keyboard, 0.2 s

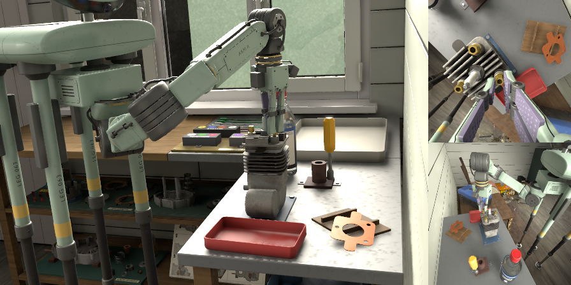R 119 300 1237, 0 100 0, 53 0 -85, 14. Base. Camera 536, -2 26 97, 100 8 0

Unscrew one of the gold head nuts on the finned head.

> w1 x5
